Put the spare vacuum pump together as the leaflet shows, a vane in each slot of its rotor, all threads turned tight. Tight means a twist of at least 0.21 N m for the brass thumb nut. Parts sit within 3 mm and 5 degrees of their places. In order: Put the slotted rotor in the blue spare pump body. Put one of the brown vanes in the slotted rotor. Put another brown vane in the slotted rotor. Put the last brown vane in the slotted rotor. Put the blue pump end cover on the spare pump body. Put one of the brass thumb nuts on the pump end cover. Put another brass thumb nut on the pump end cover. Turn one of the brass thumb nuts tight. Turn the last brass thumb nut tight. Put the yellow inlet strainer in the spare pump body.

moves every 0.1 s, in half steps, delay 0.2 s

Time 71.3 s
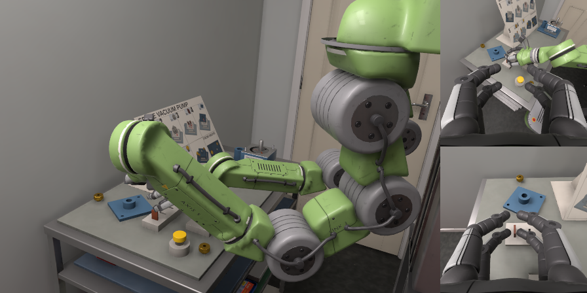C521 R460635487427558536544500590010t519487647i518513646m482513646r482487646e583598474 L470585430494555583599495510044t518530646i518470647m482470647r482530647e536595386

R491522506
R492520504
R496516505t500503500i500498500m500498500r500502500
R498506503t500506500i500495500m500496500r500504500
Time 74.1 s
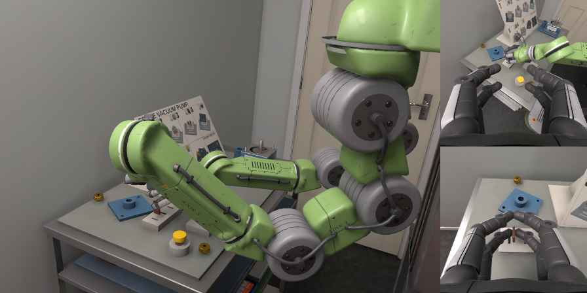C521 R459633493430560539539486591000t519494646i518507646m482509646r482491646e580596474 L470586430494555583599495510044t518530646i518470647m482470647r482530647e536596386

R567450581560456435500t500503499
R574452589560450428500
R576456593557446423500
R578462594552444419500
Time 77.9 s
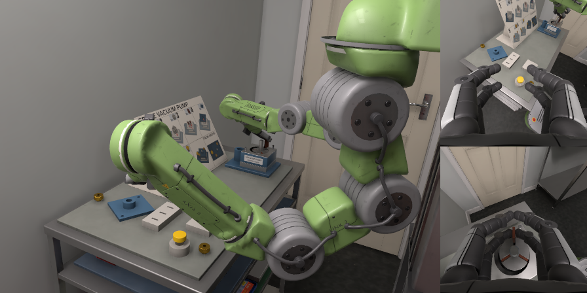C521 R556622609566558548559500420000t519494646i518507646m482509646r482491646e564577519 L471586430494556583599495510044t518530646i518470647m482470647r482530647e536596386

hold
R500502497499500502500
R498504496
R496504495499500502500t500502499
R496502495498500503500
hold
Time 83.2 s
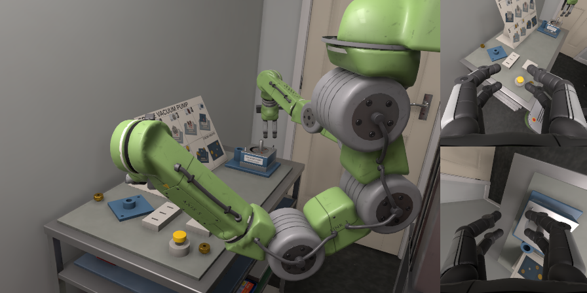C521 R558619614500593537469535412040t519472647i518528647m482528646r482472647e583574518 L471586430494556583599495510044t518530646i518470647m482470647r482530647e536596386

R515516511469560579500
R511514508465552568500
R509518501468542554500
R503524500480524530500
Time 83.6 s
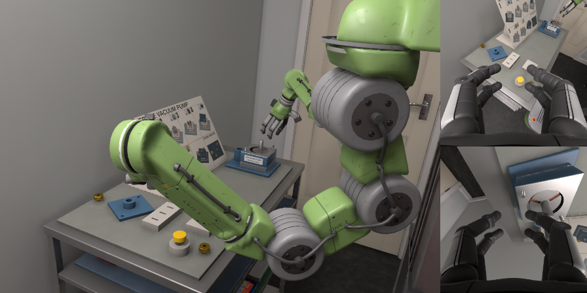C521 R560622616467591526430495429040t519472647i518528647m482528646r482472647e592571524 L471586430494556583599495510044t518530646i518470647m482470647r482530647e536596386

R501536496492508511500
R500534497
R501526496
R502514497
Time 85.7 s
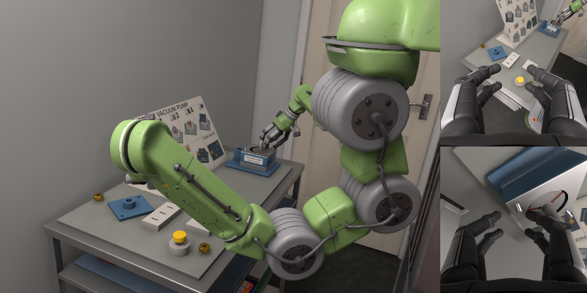C521 R559634616457587522425478438040t519472647i518528647m482528646r482472647e595576525 L471586430494556583599495510044t518530646i518470647m482470647r482530647e536596386

hold
Ri500499500
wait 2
R498500496
R496500495
R496500495
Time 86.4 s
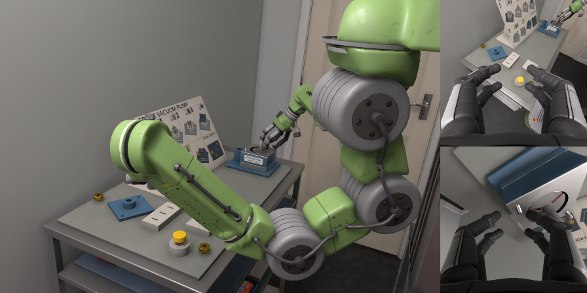C521 R559634616456587522425478438040t519472647i518528647m482528646r482472647e595576526 L471586430494556583599495510044t518530646i518470647m482470647r482530647e536596386

R496498495
R498482493
R498464496i500501500
R501450498
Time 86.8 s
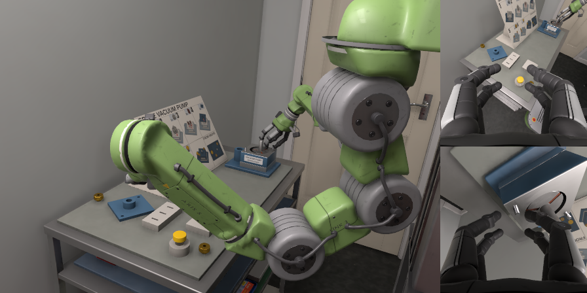C521 R558632615457587522425478438039t519472647i518527647m482528646r482472647e594576525 L471586430494556583599495510044t518530646i518470647m482470647r482530647e536596386

R501452498
R501466498
R501482498
hold
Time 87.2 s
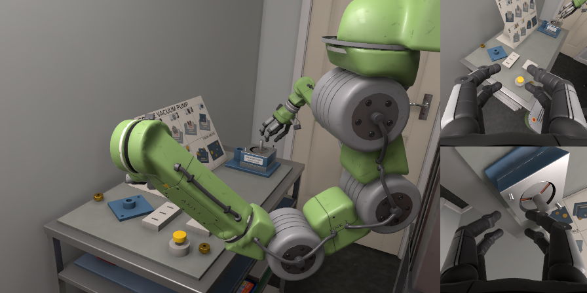C521 R558624615457587522425479438040t519472647i518528646m482528646r482472647e594572525 L471586430494556583599495510044t518530646i518470647m482470647r482530647e536596386

R501496498
hold
hold
hold
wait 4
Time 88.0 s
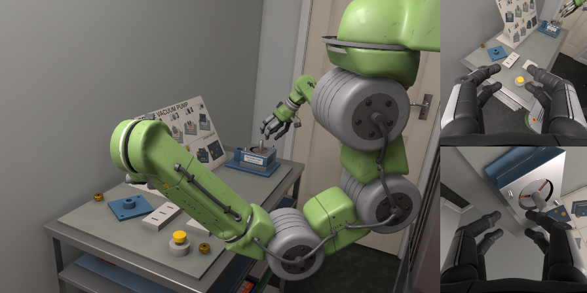C521 R559624615457587522425478438040t519472647i518528646m482528646r482472647e594572525 L471586430494556583599495510044t518530646i518470647m482470647r482530647e536596386

R501510498
R504522498
R506530499
R506528499
R504528498500500500500
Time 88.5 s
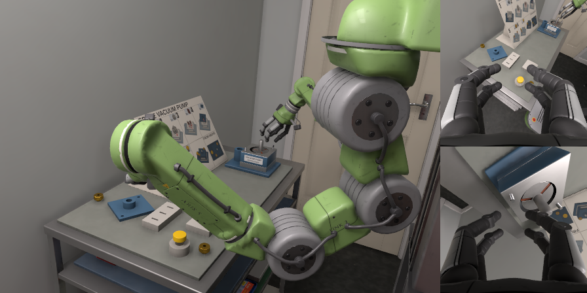C521 R559629616457587522425478438040t519472647i518528646m482528646r482472647e595574525 L471586430494556583599495510044t518530646i518470647m482470647r482530647e536596386

R504526498
R503520500
R501510498500500500500
hold
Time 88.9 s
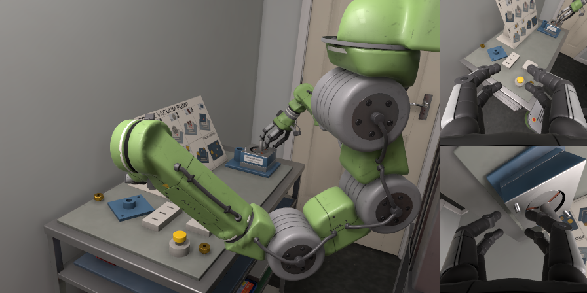C521 R560634616457587522425478438040t519472647i518528646m482528646r482472647e595576525 L471586430494556583599495510044t518530646i518470647m482470647r482530647e536596386

hold
hold
hold
hold
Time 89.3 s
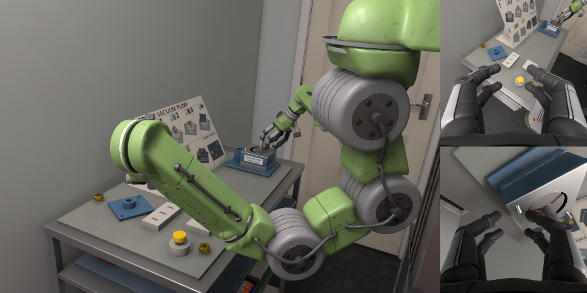C521 R560634616457587522425478438040t519472647i518528646m482528646r482472647e595576526 L471586430494556583599495510044t518530646i518470647m482470647r482530647e536596386

R498500496
R495498494i500501501
R495482494
R498464496
R501452498
R502454497
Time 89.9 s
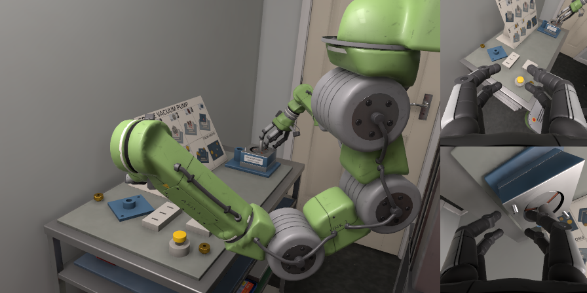C521 R559631615457587522425478438041t519472647i518529647m482528646r482472647e594575525 L471586430494556583599495510044t518530646i518470647m482470647r482530647e536596386

R501466498
R500480497
hold
hold
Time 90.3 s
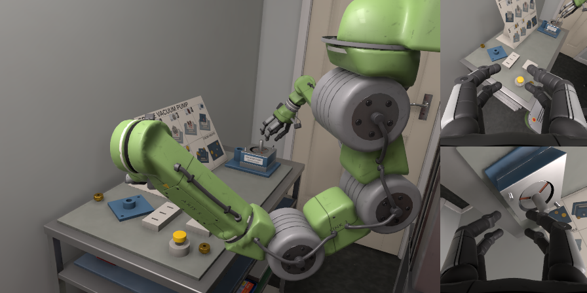C521 R559624615457587522425478438041t519472647i518529647m482528646r482472647e594572525 L471586430494556583599495510044t518530646i518470647m482470647r482530647e536596386

hold
hold
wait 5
R501492498
R500484497500498497500t500504499i500496499m500497500r500504499
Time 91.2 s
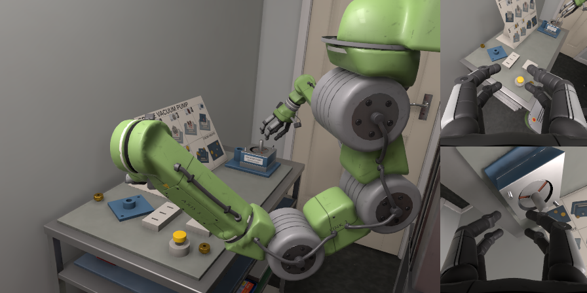C521 R559624615457587522425478438041t519472647i518529647m482528646r482472647e594572525 L471586430494556583599495510044t518530646i518470647m482470647r482530647e536596386

R487476488497488483500t500506499i500494499m500495500r500506499
R469474478493478465500t500506500r500505500
R448478467488466452500t500501500i500499500m500499500r500501500
R438488460485460447500t500508498i500488497m500488497r500512497
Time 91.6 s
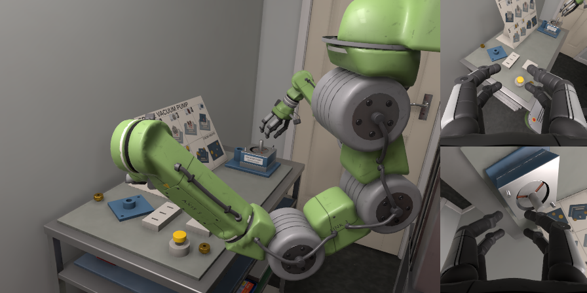C521 R556620613466593517428486432031t519477646i518524646m482524646r482477646e591568527 L471585430494556583599495510044t518530646i518470647m482470647r482530647e536596386

R444502464485464452500t500501500i500498500m500498500r500501500
R460514473487472461500t500506499i500492498m500492498r500508498
R482518484491484479500t500497501i500504501m500504501r500495501
R496516492498494493500i500503501m500503501r500496501
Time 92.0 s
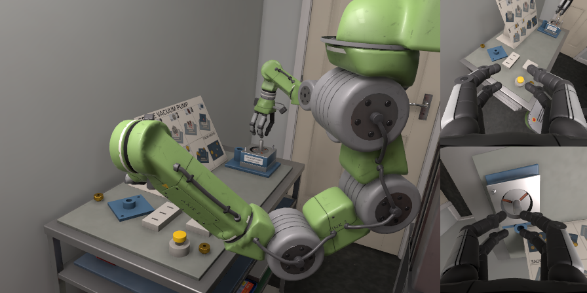C521 R546621606497600502445500417022t519481646i518519645m482519645r482482646e577560533 L470586430494556583599495510044t518530646i518470647m482470647r482530647e536596386

R504510495500498500500
R502502497
hold
hold
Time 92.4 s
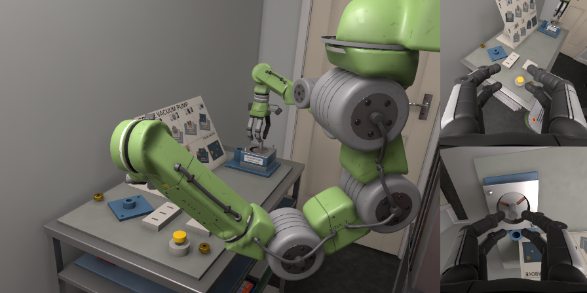C521 R545624605500600500447500415027t519479646i518521646m482521646r482478646e575560534 L471585430494556583599495510044t518530646i518470647m482470647r482530647e536596386

hold
R501498498
R501504498
R501514498
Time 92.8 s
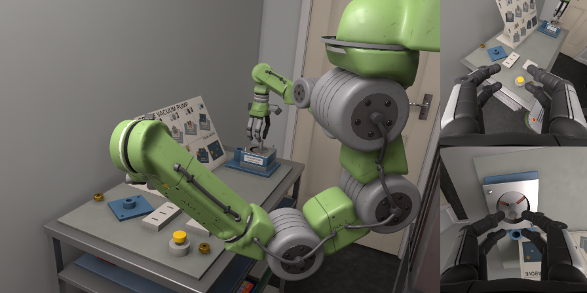C521 R545624606500600500447500415027t519478646i518521646m482521646r482478646e575560534 L470586430494556583599495510044t518530646i518470647m482470647r482530647e536596386

R501522498t500504500i500496500m500495500r500505500e498522503 Le497498500
R500522497500502500500e498526503 Le497496500
R500518497t500504500i500496500e499522502 Le500496500
Rt500504500i500496500m500495500r500505500e499514502 Le500496500
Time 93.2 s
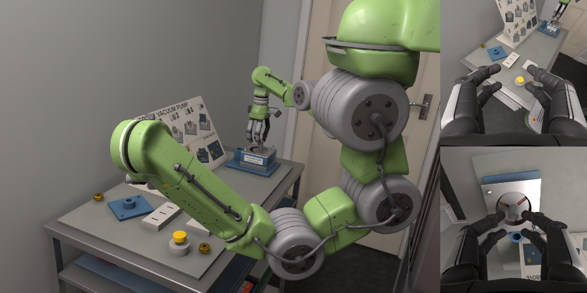C521 R545628606500600500447500415022t519481646i518519646m482519646r482481647e575564535 L471586430494556583599495510044t518530646i518470647m482470647r482530647e536595386

R501500498t500504500i500496500m500495500r500505500
Rt500504500i500496500r500505500
Rt500499500i500496500m500495500r500505500
Ri500501500m500495500r500505500
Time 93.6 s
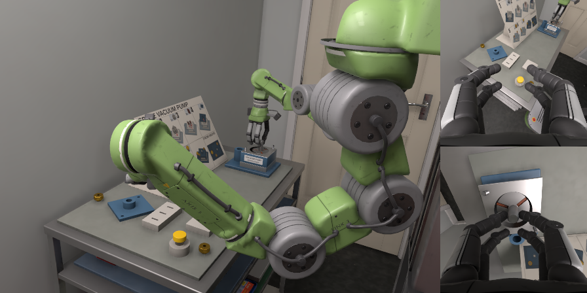C521 R545629606500600500446500416015t519485647i518516647m482513646r482487647e575566535 L471586430494556583599495510044t518530646i518470647m482470647r482530647e537595386

Rm500495500r500505500
Ri500501500m500495500r500505500
Rm500495500r500505500
Rt500506498i500491497m500492497r500508497
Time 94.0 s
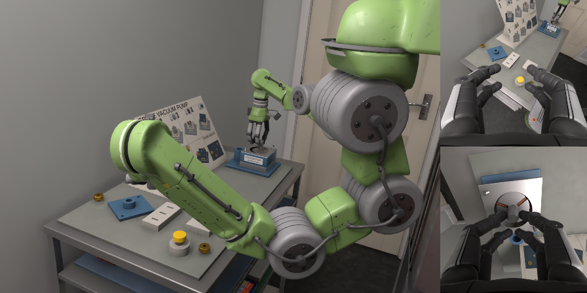C521 R545629606500600500446500416018t519483647i518517647m482508647r482492647e575566535 L471586430494556583599495510044t518530646i518470647m482470647r482530647e537595386

R501498498500502500500t500519492i500473487m500476486r500524486
R501498498500506500500t500501500i500499500m500498500r500503500
R501496498500510500500t500511496i500483493m500482491r500518491
R503496500502516501500t500522489i500467482m500468479r500533479
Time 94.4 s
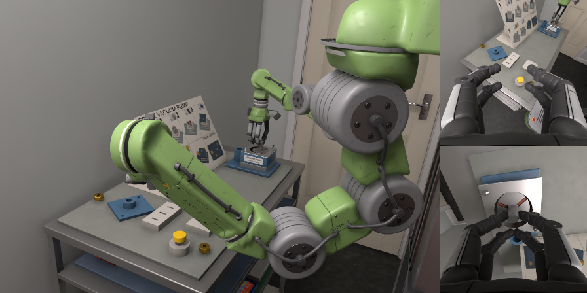C521 R545629606500600500445500417013t519485646i518514646m482505646r482494646e575565535 L471586430494556583599495510044t518530646i518470647m482470647r482530647e537595386

R503498500502516501500t500531481i500457470m500457465r500542465
R503496500500514500500m500458466
R504496498500510500500t500530482i500457470m500458466r500542466
R502496497
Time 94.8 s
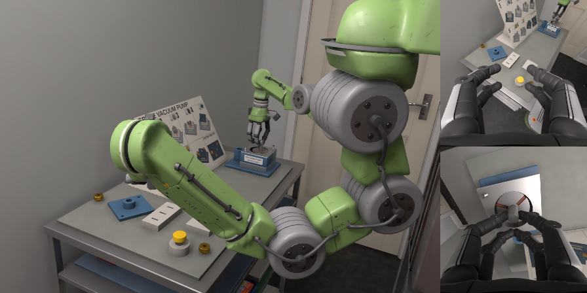C521 R545629606500600500437500423011t518487645i518513646m482505646r482496646e575565535 L471586430494556583599495510044t518530646i518470647m482470647r482530647e537595386

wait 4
R501494496
hold
hold
R501494496500502500500
R502494497500504500500
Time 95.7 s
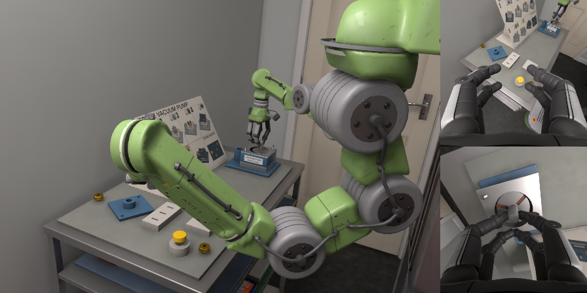C521 R545629606500600500435500424011t518487645i518513646m482505646r482496646e575565535 L471586430494556583599495510044t518530646i518470647m482470647r482530647e537595386

R502494497500506500500
R502494497500508500500
R502494497500508500500
R502494497500506500500
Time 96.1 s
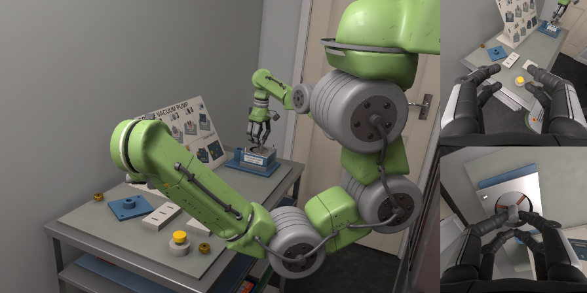C521 R545629607499600500432500427011t518487645i518513646m482505646r482496646e575565535 L471586430494556583599495510044t518530646i518470647m482470647r482530647e537595386

R502494497500504500500
hold
hold
Rt501527484i499460473m500460469r500539470
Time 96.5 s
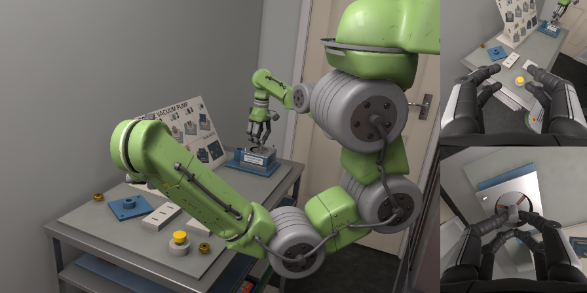C521 R545629607499600500430499428011t518487645i518513646m482505646r482496646e575565535 L471586430494556583599495510044t518530646i518470647m482470647r482530647e537595386

Rt501522489i499467481m500467478r500532478
Rt501515493i498475488m500475486r500525486
R502492494t501513494i498478490m500478488r500522488
Ri498478490
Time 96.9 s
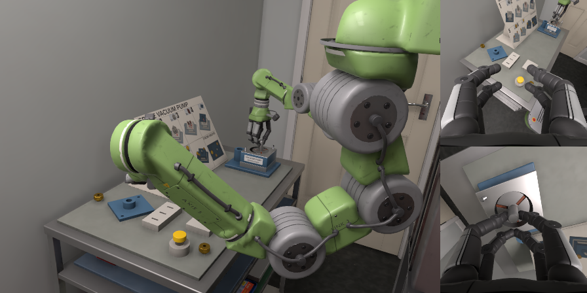C521 R545629607499600500430499428011t518486646i518514646m482505646r482495646e575565535 L471586430494556583599495510044t518530646i518470647m482470647r482530647e537595386

Rt501516493i498476488m500475486r500524486
Rt500520491i498472485m500471482r500529482
Rt500524487i498466479m500465476r500534476
Rt500527485i498462476m500462472r500538472
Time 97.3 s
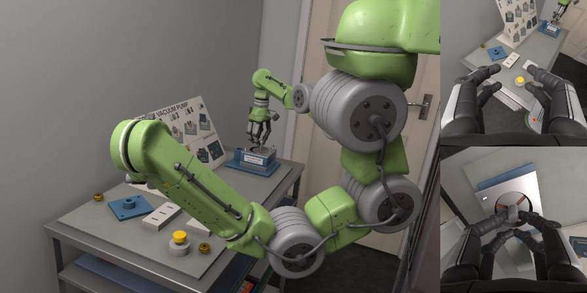C521 R545629607499600500430499428012t518486646i518513646m482505646r482495646e575565535 L471586430494556583599495510044t518530646i518470647m482470647r482530647e537595386

Rt501530483i498459472m500459468r500541468
Rt501531482i499458470m500458466r500542466
Ri498458470
Ri498458470
Ri498458470
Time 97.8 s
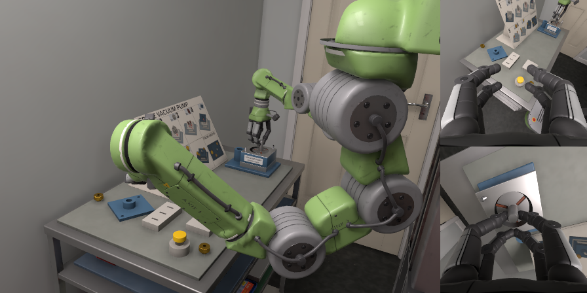C521 R545629607499600500430499428011t519486646i518513646m482504646r482495646e576565535 L471586430494556583599495510044t518530646i518470647m482470647r482530647e537595386

Ri498458470
Ri498458470
Ri499458470
Ri499458470
R501496496i499458470
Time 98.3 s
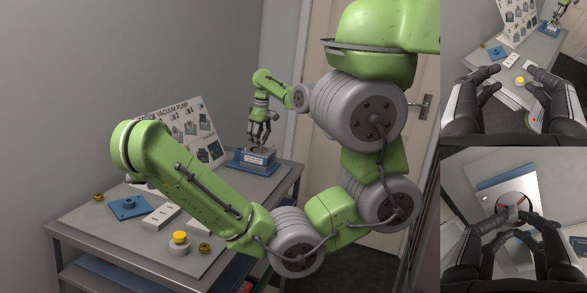C521 R545629607499600500430499428011t519486646i518513646m482504646r482495646e576565535 L471586430494556583599495510044t518530646i518470647m482470647r482530647e537595386

Ri499458470
Ri499458470
Ri499458470
Rt500527485i499463476m500463472r500537472
Rt500512495i499483492m500482491r500518491
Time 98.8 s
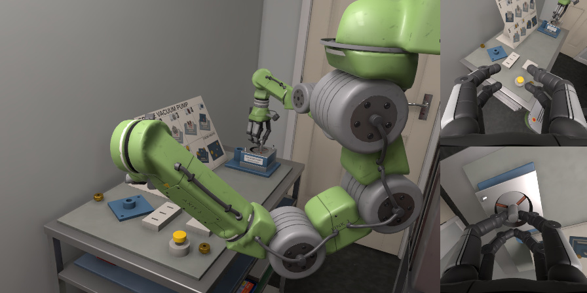C521 R545629607499600500430499428011t519486646i518513646m482505646r482495646e575565535 L471586430494556583599495510044t518530646i518470647m482470647r482530647e537595386

R504494495t500499500i500500501m500501500r500499500
Rt500499500i500501500m500502500r500498500e499510502 Le497498500
Rt500499500i500501500m500503500r500497500
Rt500499499i500501499m500503499r500497499e496512502 Le497498500
Rt500496499i500504499m500505499r500495499
Rt500490500i500509499m500514500r500486500
